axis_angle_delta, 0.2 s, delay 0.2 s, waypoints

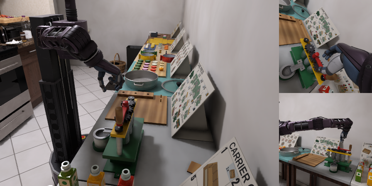R 440 -568 1123, 0 0 -100, 87 50 0, 31, tips 12 17 104, 20 61 105, 5 61 105, -8 34 55, -19 34 49. Base. Camera 625 -1180 1408, -12 89 -43, 99 14 2

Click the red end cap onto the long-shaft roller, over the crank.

position: -0.7 -0.6 0.5; rotation: 0.28 0.21 0.94 0.8; gripper: 3.2; thumb: 0.0 0.0 0.0; index: 0.0 0.0 0.0; middle: 0.0 0.0 0.0; ring: 0.0 0.0 0.0; little: 0.0 0.0 0.0
base: 0.0 0.0 0.0
